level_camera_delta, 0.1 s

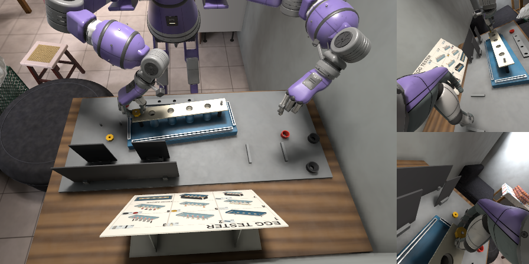R -219 655 453, 0 100 0, -97 0 -23, 22, tips 15 27 125, 24 64 125, 6 64 126, -10 42 56. L 295 565 416, 0 100 0, 82 0 58, 35, tips 15 -13 125, 15 -81 125, 6 -43 74, -10 -40 66. Base. Camera 797, 1 87 49, 100 -1 0

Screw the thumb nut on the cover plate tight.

R500499501500525500487t500500500i500500500m500500500r500500500 L499499500500500500501t500500500i500500500m500500500r500500500 B500500500
